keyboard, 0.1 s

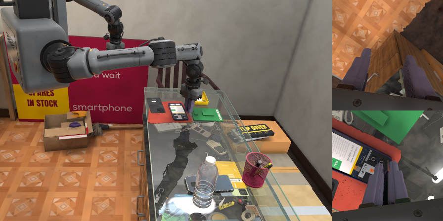R 174 704 1247, 0 100 0, 75 0 -66, 9. L -235 662 1649, 0 100 -1, 83 0 56, 50. Base. Camera 1723, 5 50 87, 100 -9 0

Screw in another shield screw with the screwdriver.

R> s1 e13 x9
